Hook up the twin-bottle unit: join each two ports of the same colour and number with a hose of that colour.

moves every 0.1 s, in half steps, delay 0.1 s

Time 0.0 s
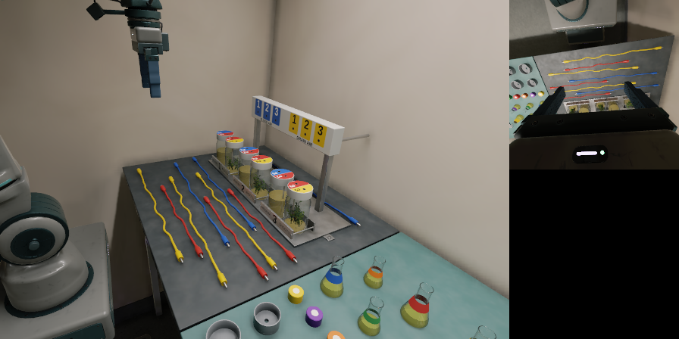C526 R444534414500600500453500588110e383500356

hold
R500496500
R500488500e500488500
R500474500e500472500
R500462500e500458500
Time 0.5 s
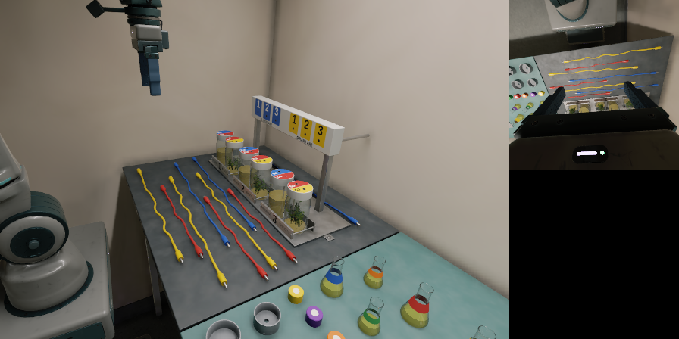C526 R444532414500600500453500588110e383500356

R500452498e500454500
R500442500e502454502
R500446500e502456502
R500454500e500456500
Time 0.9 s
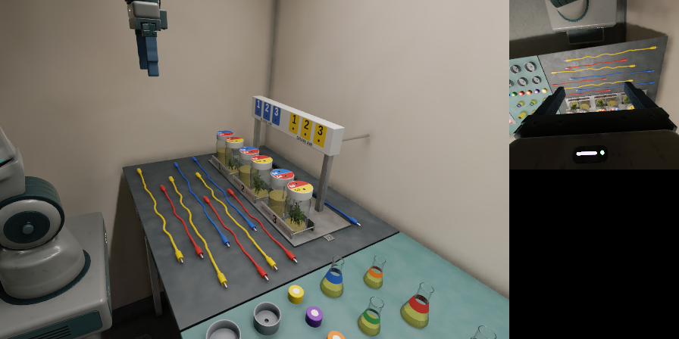C526 R444521414500600500453500588110e383491356

R500458500e500456500
R500456500e500456500
R500456500e500456500
R500456500e500456500
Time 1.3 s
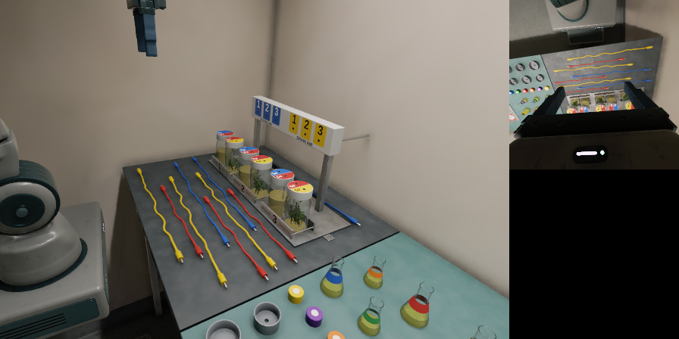C526 R444512414500600500453500588110e384482356

R500456500e500456500
R502458500e500456500
R502458500e500456500
R500456500e500456500
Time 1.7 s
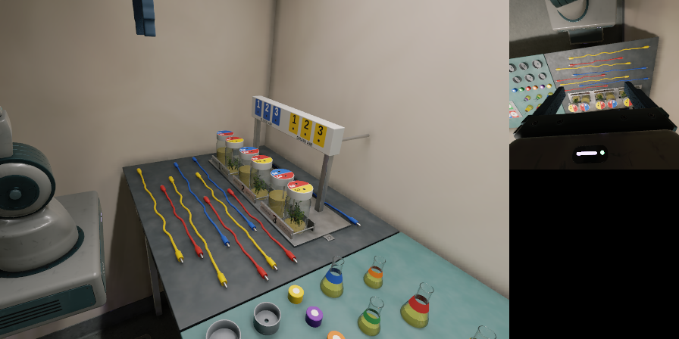C526 R444503414500600500453500588110e384473356

R500458500e500456500
R500460500e498456498
R500466500e498456498
R500474498e498466498
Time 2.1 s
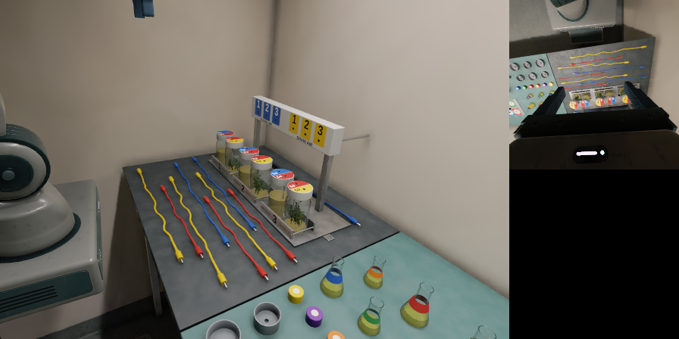C526 R444494414500600500453500588110e383461356

Re498482498
hold
hold
hold
hold
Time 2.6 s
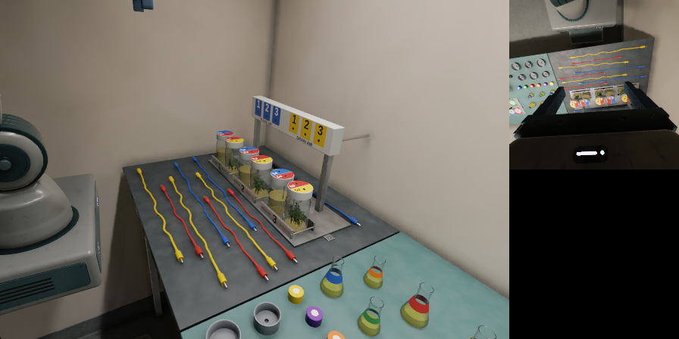C526 R444493414500600500453500588110e383459356

R506516503502504502460
R513536507504508504460
R519556508507516507460
R521568510507522511460
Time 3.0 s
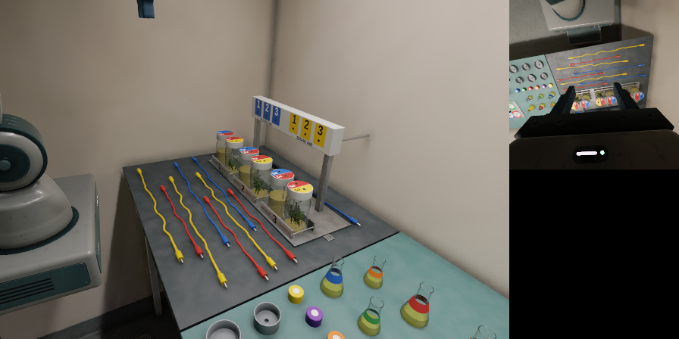C526 R446499415498600503458497591068e384459356

R523582512509530515460
R525594514512534519489
R526600516514536521500
R528602516512538521500
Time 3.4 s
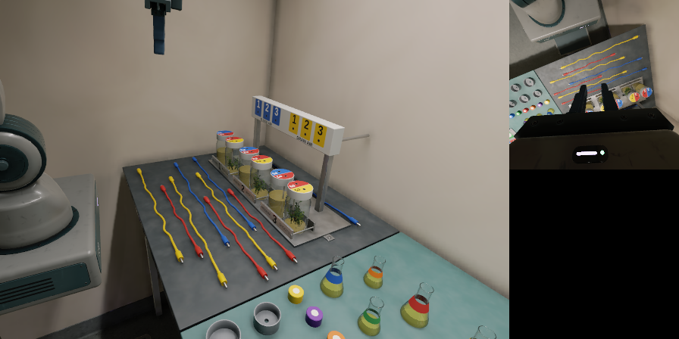C526 R451518418486598512481486597026e388458359

R528604516510538521500
R528606518510538521500
R528606518510538521500
R528606516508536521500
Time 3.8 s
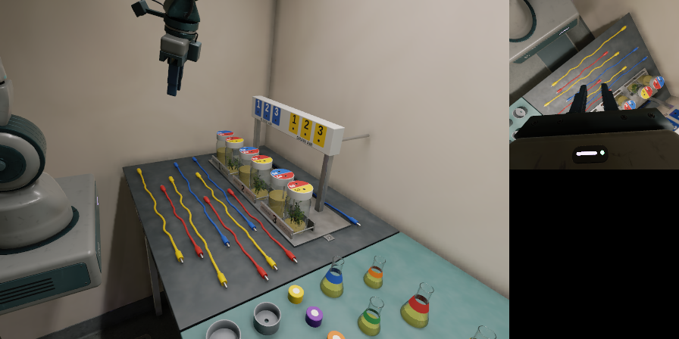C526 R456539421476594524511478597026e398458366

R528606516508536521500
R528608516508536519500
R528608516508536519500
R528608516506536520500
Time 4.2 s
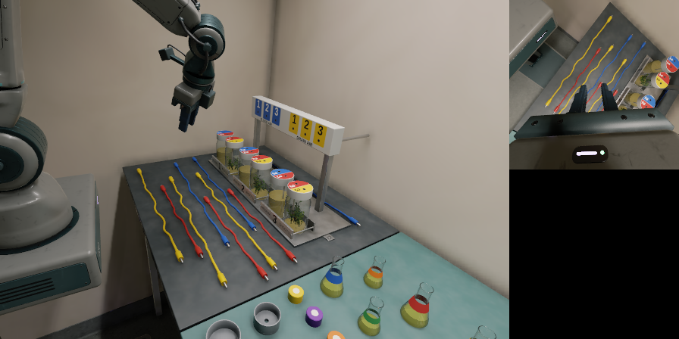C526 R462562425470588536538477590026e414460374

R528608518506536522500
R528606518506536522500
R526606516508536521500
R526606516508536521500
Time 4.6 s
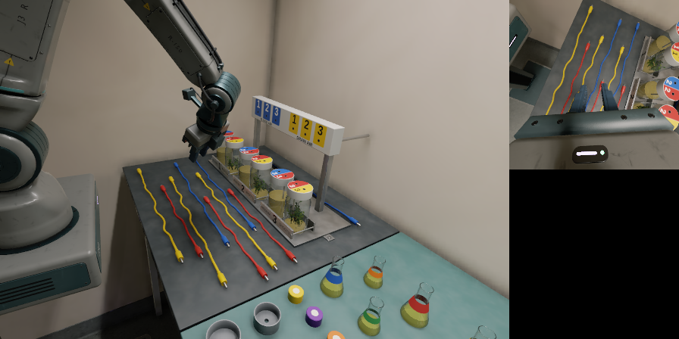C526 R467581428467582546560481578026e429466380

R526602516508536521500
R526596516508534519500
R521582514506530518500
R517568513505524516500
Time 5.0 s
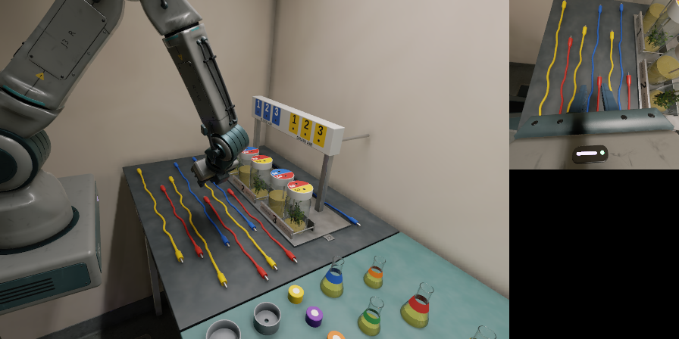C526 R472602432467575558579488560026e450478385

R513552511505518512500
R509540507503512508500
R506522503
R502508502500502500500
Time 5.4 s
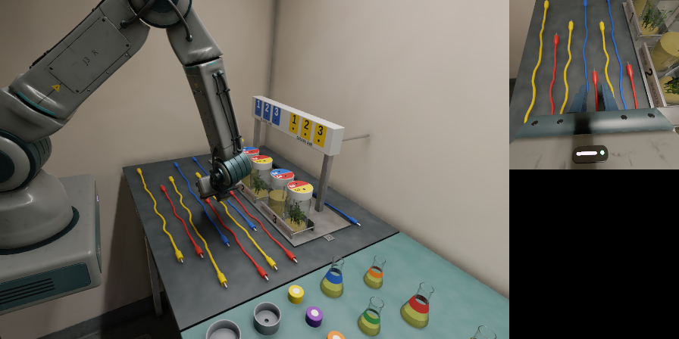C526 R474612433468570564586493550026e462488386

R500500500
hold
R498502502
R495512514
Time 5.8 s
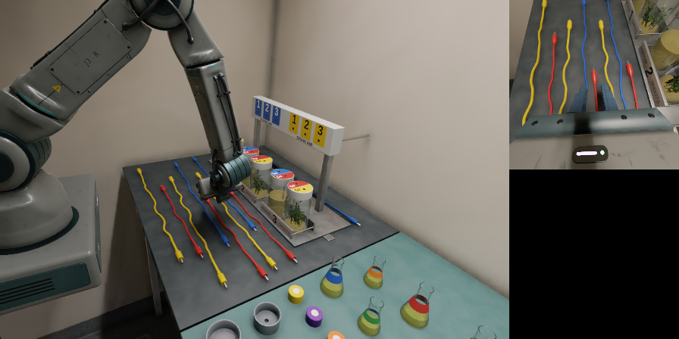C526 R475612434469571564587493550026e462489386

R491526529
R486538541500498500500
R484544544
R487538535
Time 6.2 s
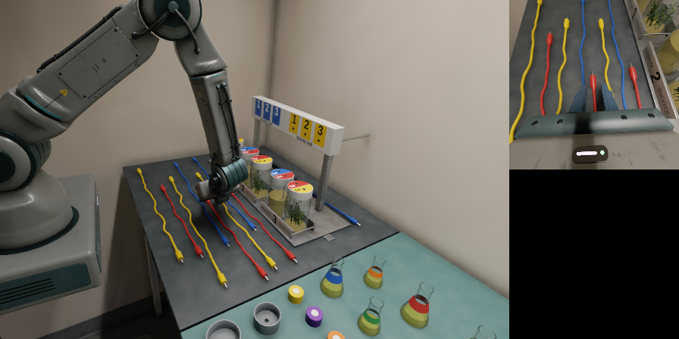C526 R472619441468571563586493550026e466495390

R490526525
R495512512
hold
hold
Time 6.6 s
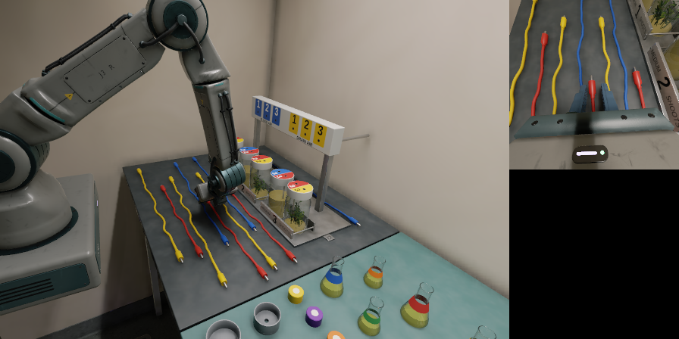C526 R471621443468570563586494551026e467497392

R497512506500500498474
R495512509
hold
hold
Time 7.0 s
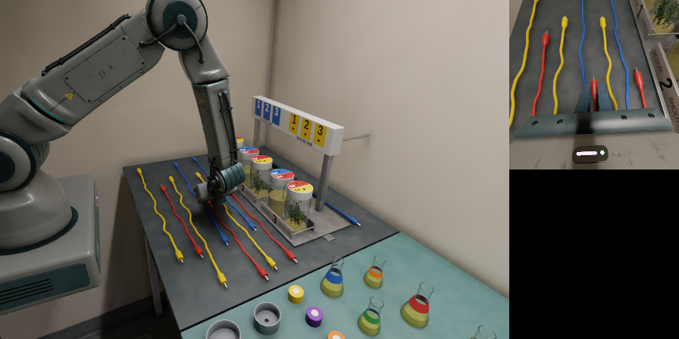C526 R471621443468571563586494551012e467497392

R501512506
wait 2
R501496508500502496500
R503480508497502492500
R505464510492504483500
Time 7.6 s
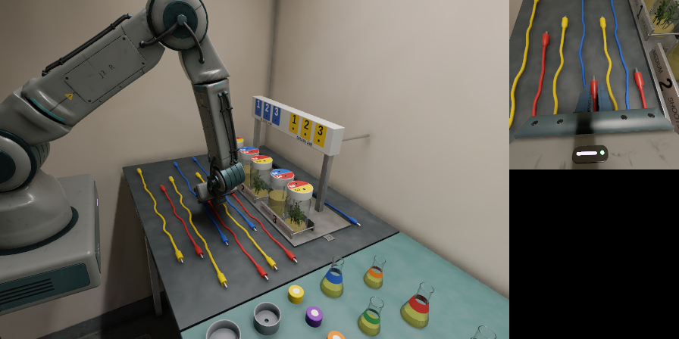C526 R471621444469571563586493551012e465495392

R507452505486506475500
R509450507479510466500
R513452507472514458500
R515452507468514453500
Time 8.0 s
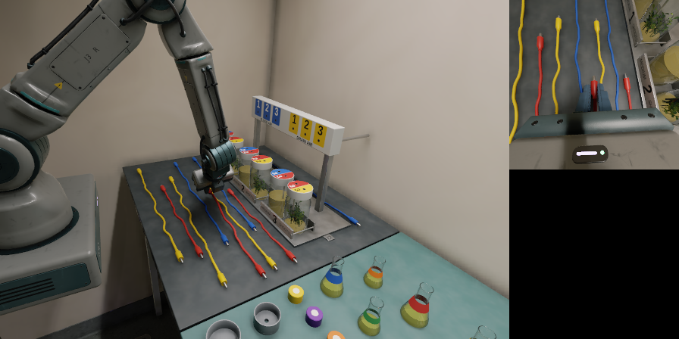C526 R472612446487582556586481547012e450481393

R516454505465510451500
R517458507463506451500
R518462504463504449500e435472514
R520462502461498449500e451484512
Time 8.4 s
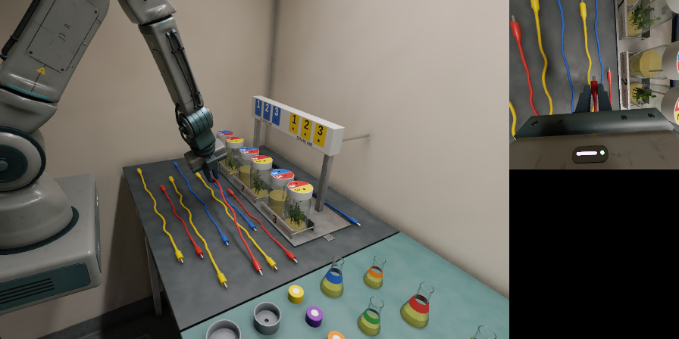C526 R475604447516591537581466548012e436473395

R522462500459494451500e462492520
R522464500458490456500
R522464502456484458500
R524464502454480462500
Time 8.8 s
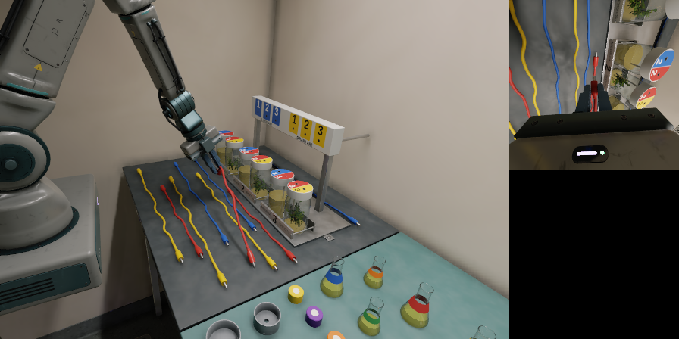C526 R479596447547587514565455561012e427471399

R526464504453476466500
R531464507453472472500
R535464513454468476500
R546460524456464484500
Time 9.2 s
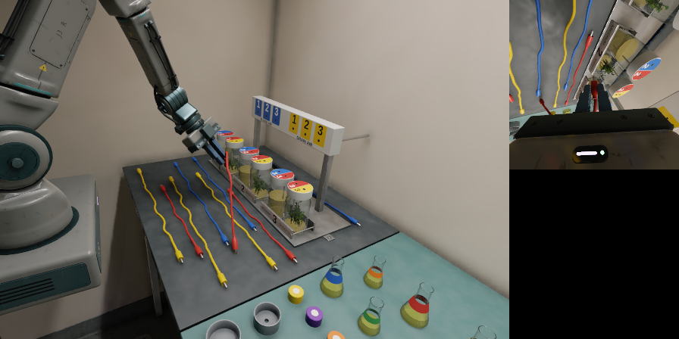C526 R485588448567574496540468586012e425473406

R554458539461460489500
R555460557470460497500
R552464568478464502500
R542474568484472505500
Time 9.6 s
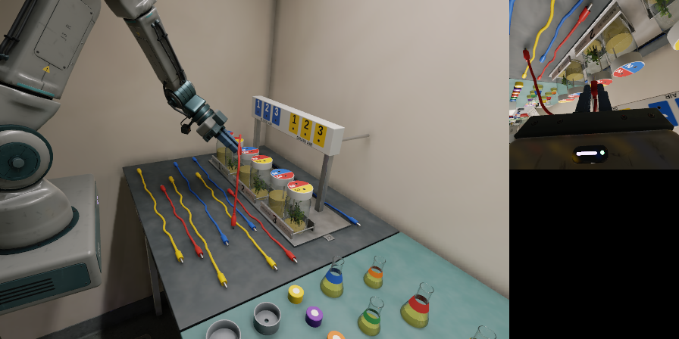C526 R494581456573568496516488598012e426474407

R531484559486478505500
R520500540490486503500
R510510523494492503500
R503510510
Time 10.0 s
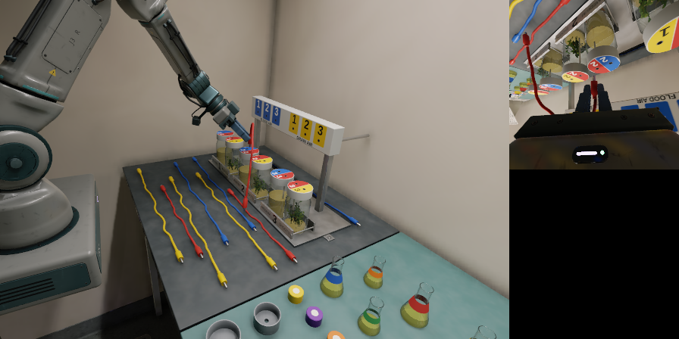C526 R501577468571570501501498600012e430477409

R500504502498498500500
hold
hold
hold
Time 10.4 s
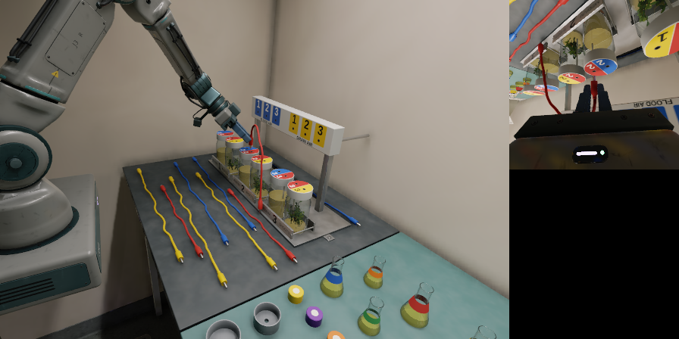C526 R502578469571571501499500600012e431478410

R502506502
R505512506496500500500
R505516506
R502518504
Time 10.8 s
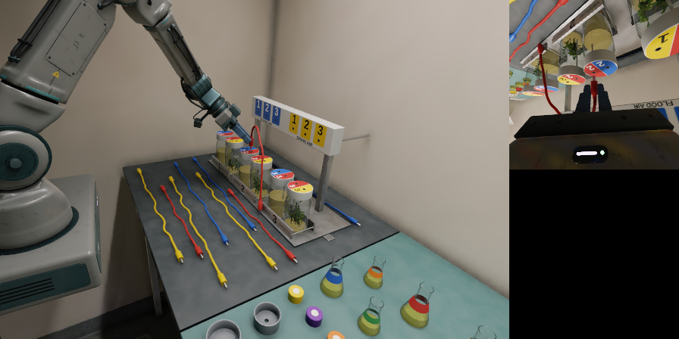C526 R502580469571571500499501600012e432479411

R500518500
R500520500500500502500
R500522500500500504500
R500522500501500506500
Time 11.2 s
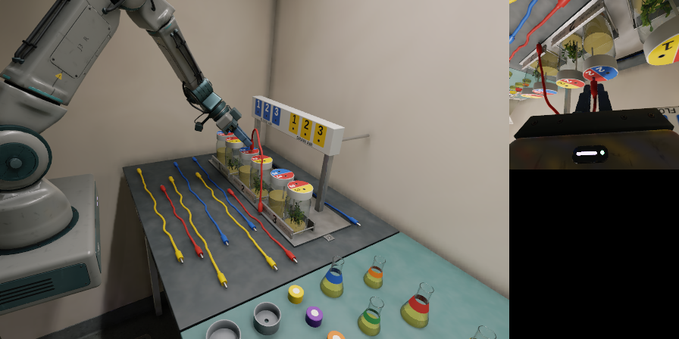C526 R503583469571571499499502600012e434481413

hold
hold
hold
hold
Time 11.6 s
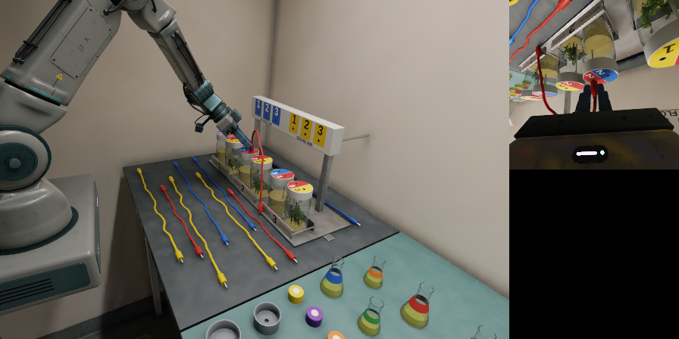C526 R503584469570571500499501600012e434481413

R500530502499500508500
R502544502499500512500
R502546502499500514500
R502544502
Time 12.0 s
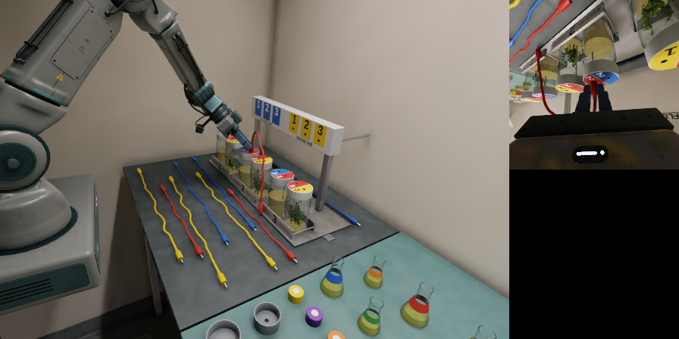C526 R503585469569572500500501600012e435482414

R502544502499498512500
hold
hold
hold
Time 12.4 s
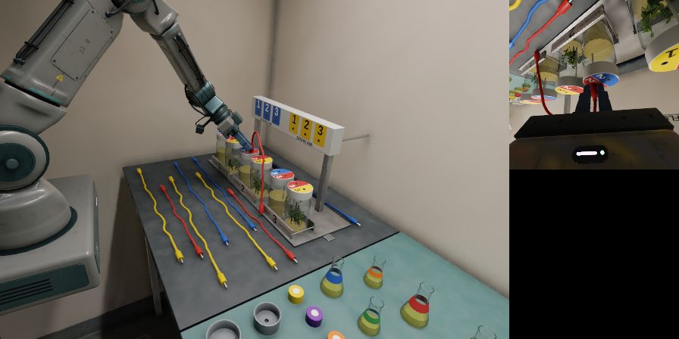C526 R503586469568573500499501600012e436482414

R500524502498500502500
R498510502498500496500
R496502502497500494500
R496494502500500496500
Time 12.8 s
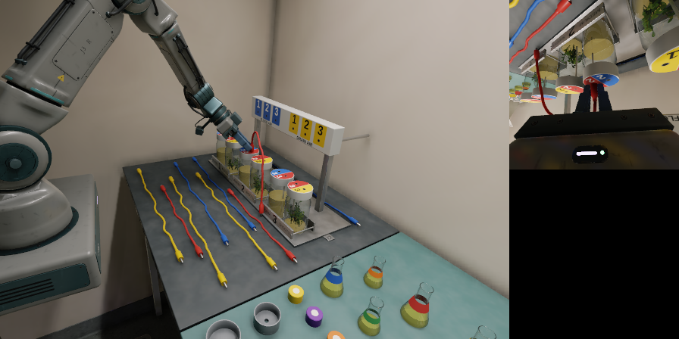C526 R503586469570571499499502600012e434482414

hold
hold
R498492502500498498500
hold
hold
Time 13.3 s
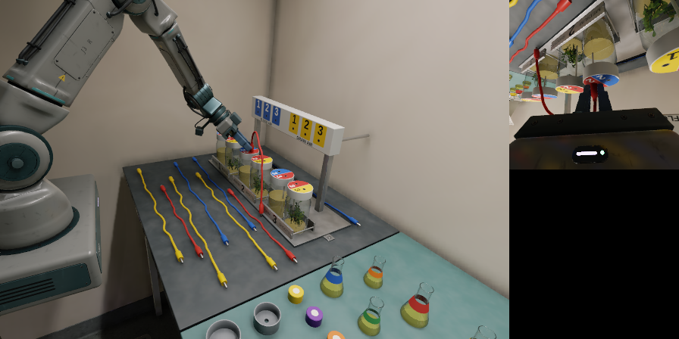C526 R503586469571570499499502600012e434482415

hold
R498496502502500500510
R500498502500500500509
hold
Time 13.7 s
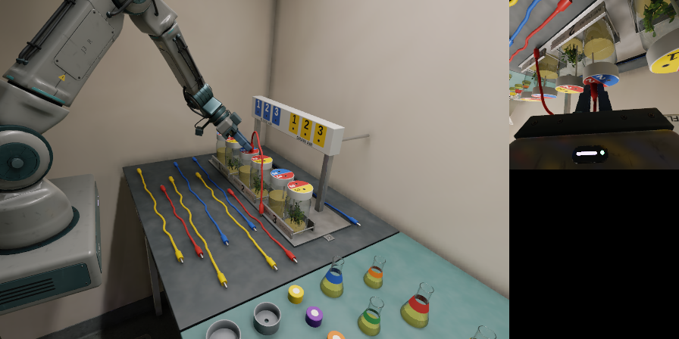C526 R502586470571570499499502600022e434482415

hold
hold
hold
hold
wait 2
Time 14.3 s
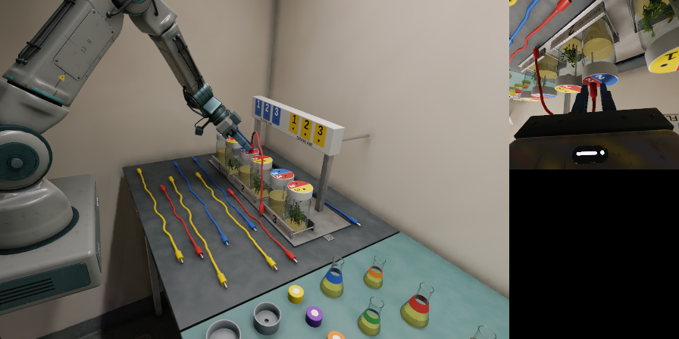C526 R503586470571570499499502600021e434482415

R480494500
R461490495
R453482474498492498500
R461482449494484499500
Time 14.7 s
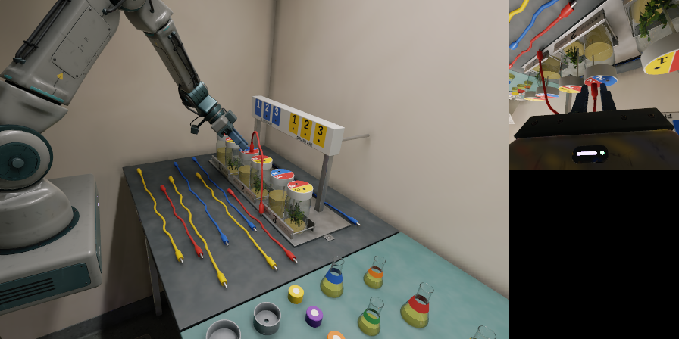C526 R498584469571570499499502600021e432481414

R481500423490476501500
R500526408488470501500
R515552402486466503500
R524564405486464503500
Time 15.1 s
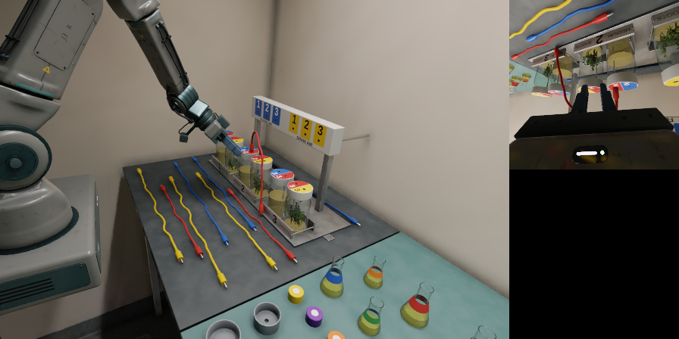C526 R495588451570570509477510597021e429474404

R530568411486466503500
R531568417488468503500
R528560427490474503500
R522550436494480503500
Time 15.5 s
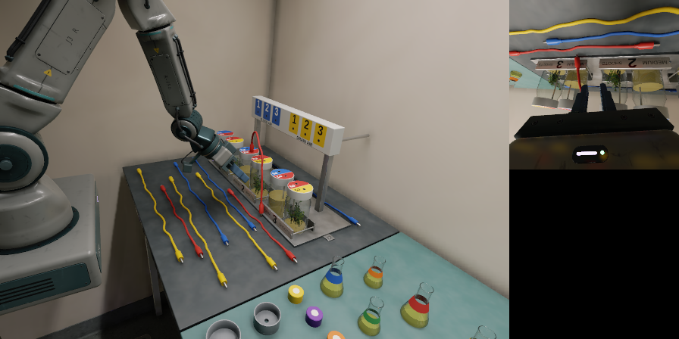C526 R501601433566573518457518588021e441477399

R518536452496488500500
R515524465498492500500
R509512483
R503504494
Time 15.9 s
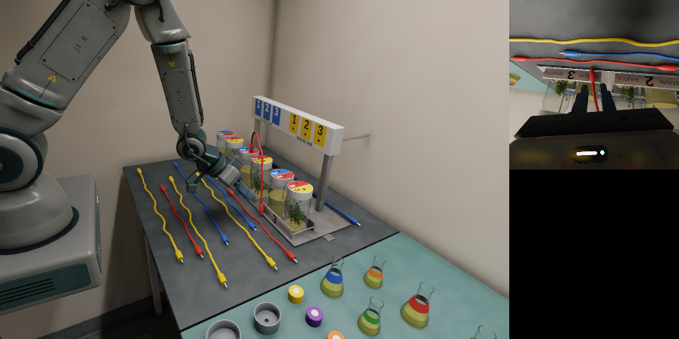C526 R504607426564574521451519585021e448480395

hold
hold
R512514503498498500505
R527530506496496498500
